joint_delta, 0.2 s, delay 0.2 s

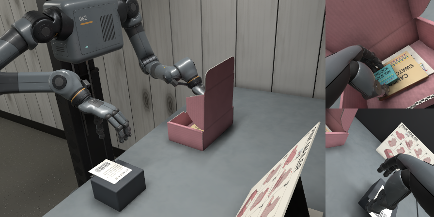R joints -16 68 -8 133 39 -45 29, 483 -290 157, 15 5 -99, 94 30 15, 78, tips 17 -1 124, 28 94 125, 6 94 125, -17 94 121. L joints 6 14 -28 103 -4 -68 39, 560 127 49, 3 -8 -100, -100 -5 -3, 40, tips 17 -20 123, 26 -76 125, 6 -77 124, -15 -76 121. Torso joints 693. Base. Camera 1158 -808 627, -60 68 -43, 77 63 -8

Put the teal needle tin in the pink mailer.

R502500498499500500500501t500500500i500500500m500500500r500500500 L497499498488497513502485t501485497i499509499m500503499r500502499 B500500500
